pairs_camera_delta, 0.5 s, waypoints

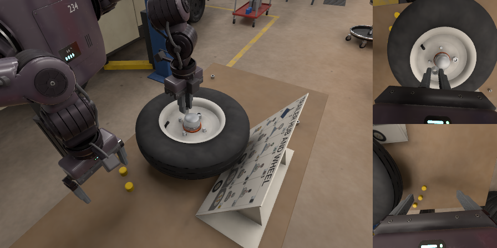R -196 132 505, 3 70 72, -55 61 -57, 110. L -2 -54 650, 4 70 71, 70 -53 48, 18. Base. Camera 664, -4 -71 -71

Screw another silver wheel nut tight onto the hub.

R: position x=+0 y=+0 z=+0 rotation rx=+0.0 ry=-0.3 rz=-0.7 | L: position x=-8 y=+54 z=+28 rotation rx=-0.6 ry=-2.7 rz=-2.4 grip=-9 | base forward=+0 left=+0 turn_left=+0.0
